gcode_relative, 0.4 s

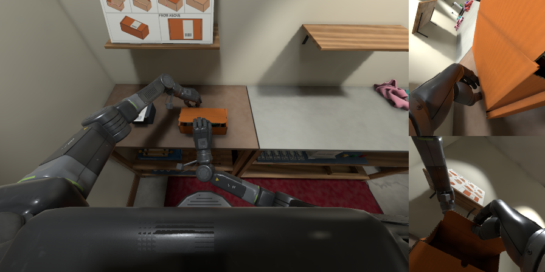R 436 34 923, 97 11 -21, 21 3 98, 0, tips 16 38 124, 20 52 125, 5 51 125, -13 50 122, -28 52 109. L 617 61 828, 23 -9 -97, -5 99 -10, 14, tips 15 -32 124, 21 -61 126, 4 -61 126, -12 -62 122, -28 -64 109. Base. Head 0 58. Camera 67 1 1410, 52 0 -86, 0 -100 0

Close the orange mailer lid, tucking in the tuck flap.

T1 G91 G1 X20.6 Y-0.3 Z-23.1 A0.5 B-4.6 C-0.1 S0.2
T1 M100 (index) 0.4 1.4 0.3
T1 M100 (ring) 0.5 -0.1 -1.3
T2 G91 G1 X-0.3 Y0.3 Z0.2 A0.0 B0.0 C0.0 S14.3
